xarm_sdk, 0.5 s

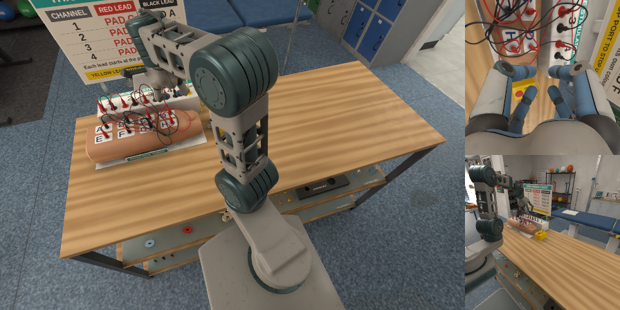R 633 153 1053, 44 -4 -90, 62 -71 34, 36, tips 0 -28 158, 27 0 157, 0 27 158, -27 0 157. Base. Head -18 56. Camera 8 141 1527, 53 -17 -83, -31 -95 0
arm.set_servo_cartesian([633.3, 152.7, 1053.0, 159.4, -16.5, 47.6])
arm.set_gripper_position(190)
arm.move_thumb(0.0, -27.5, 157.9)
arm.move_index(27.2, 0.0, 157.5)
arm.move_middle(0.0, 27.2, 157.6)
arm.move_ring(-27.4, 0.0, 157.5)
base.move(0.0, 0.0, 0.0)
head.move(-18.1, 55.8)

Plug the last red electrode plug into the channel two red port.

arm.set_servo_cartesian([577.7, 37.1, 1056.4, 162.1, -12.9, 46.3])
arm.move_thumb(0.0, -27.6, 157.9)
arm.move_index(27.4, 0.0, 157.5)
arm.move_middle(0.0, 27.3, 157.5)
arm.move_ring(-27.5, 0.0, 157.5)
head.move(-18.0, 55.8)
